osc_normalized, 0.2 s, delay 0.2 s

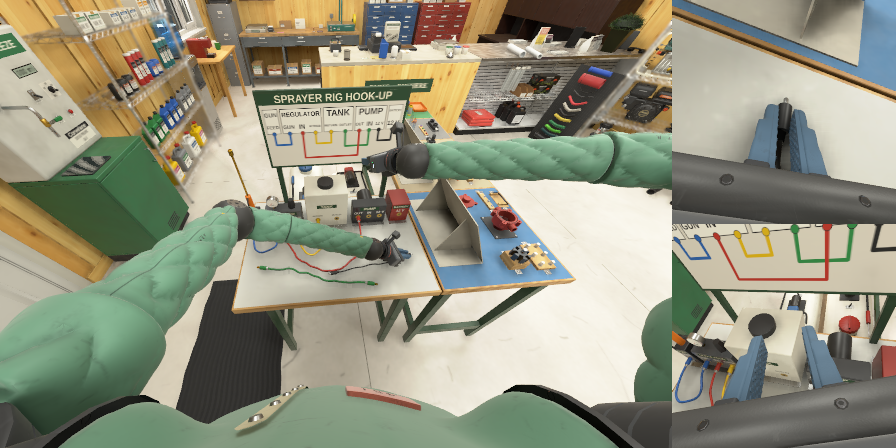R 792 -135 421, 80 37 -47, 42 -91 0, 34. L 685 -324 15, 21 -82 -53, -97 -25 0, 13. Base. Head -1 48. Camera 144 -7 835, 66 -1 -75, -2 -100 0

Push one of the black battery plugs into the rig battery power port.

[0.003, -0.002, -0.002, 0.000, 0.000, 0.000, 0.37, 0.004, -0.001, 0.054, 0.000, 0.000, 0.000, 0.99, 0.000, 0.000, 0.000, 0.000, 0.000]
